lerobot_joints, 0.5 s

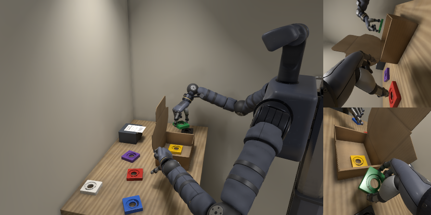R joints 39 32 -22 81 76 -85 -43, 572 -207 961, -8 13 -99, 43 90 9, 48, tips 16 4 125, 15 89 126, 6 45 63, -10 43 56, -22 41 51. L joints 11 58 -37 114 80 -12 -72, 515 182 941, 74 -17 -66, -13 91 -38, 61, tips 15 5 124, 15 -99 125, 6 -43 74, -10 -40 66, -22 -40 59. Torso joints 761. Base. Camera 30 1006 1618, 45 -81 -39, -87 -48 0
{"right_j1.pos": 39.4, "right_j2.pos": 31.8, "right_j3.pos": -21.8, "right_j4.pos": 81.2, "right_j5.pos": 76.3, "right_j6.pos": -85.3, "right_j7.pos": -43.1, "right_grip.pos": 50, "right_thumb_x.pos": 15.5, "right_thumb_y.pos": 3.6, "right_thumb_z.pos": 124.7, "right_index_x.pos": 14.5, "right_index_y.pos": 88.8, "right_index_z.pos": 125.5, "right_middle_x.pos": 6.2, "right_middle_y.pos": 44.6, "right_middle_z.pos": 62.8, "right_ring_x.pos": -10.0, "right_ring_y.pos": 42.7, "right_ring_z.pos": 55.9, "right_little_x.pos": -21.7, "right_little_y.pos": 41.4, "right_little_z.pos": 50.9, "left_j1.pos": 11.5, "left_j2.pos": 58.4, "left_j3.pos": -37.3, "left_j4.pos": 113.9, "left_j5.pos": 79.9, "left_j6.pos": -12.2, "left_j7.pos": -71.8, "left_grip.pos": 64, "left_thumb_x.pos": 15.2, "left_thumb_y.pos": 5.0, "left_thumb_z.pos": 124.5, "left_index_x.pos": 15.3, "left_index_y.pos": -99.1, "left_index_z.pos": 125.4, "left_middle_x.pos": 6.4, "left_middle_y.pos": -43.4, "left_middle_z.pos": 73.8, "left_ring_x.pos": -9.7, "left_ring_y.pos": -40.4, "left_ring_z.pos": 65.7, "left_little_x.pos": -21.7, "left_little_y.pos": -39.5, "left_little_z.pos": 59.1, "t1.pos": 761.1, "forward.pos": 0.0, "left.pos": 0.0, "turn_left.pos": 0.0}

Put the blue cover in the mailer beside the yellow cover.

{"right_j1.pos": 43.9, "right_j2.pos": 27.3, "right_j3.pos": -27.3, "right_j4.pos": 80.8, "right_j5.pos": 78.6, "right_j6.pos": -92.2, "right_j7.pos": -49.8, "right_grip.pos": 34, "right_thumb_x.pos": 15.8, "right_thumb_y.pos": 24.1, "right_thumb_z.pos": 123.7, "right_index_x.pos": 16.6, "right_index_y.pos": 68.9, "right_index_z.pos": 124.6, "right_middle_x.pos": 6.2, "right_middle_y.pos": 44.6, "right_middle_z.pos": 62.7, "right_ring_x.pos": -10.2, "right_ring_y.pos": 42.9, "right_ring_z.pos": 55.6, "right_little_x.pos": -21.4, "right_little_y.pos": 41.4, "right_little_z.pos": 50.8, "left_j1.pos": 5.1, "left_j2.pos": 69.7, "left_j3.pos": -41.0, "left_j4.pos": 113.9, "left_j5.pos": 108.4, "left_j6.pos": 7.2, "left_j7.pos": -97.9, "left_grip.pos": 64, "left_thumb_x.pos": 15.3, "left_thumb_y.pos": 5.0, "left_thumb_z.pos": 124.5, "left_index_x.pos": 15.5, "left_index_y.pos": -98.3, "left_index_z.pos": 125.5, "left_middle_x.pos": 6.4, "left_middle_y.pos": -43.4, "left_middle_z.pos": 73.9, "left_ring_x.pos": -9.8, "left_ring_y.pos": -40.4, "left_ring_z.pos": 65.5, "left_little_x.pos": -21.1, "left_little_y.pos": -39.2, "left_little_z.pos": 58.7, "t1.pos": 760.5, "forward.pos": 0.0, "left.pos": 0.0, "turn_left.pos": 0.0}
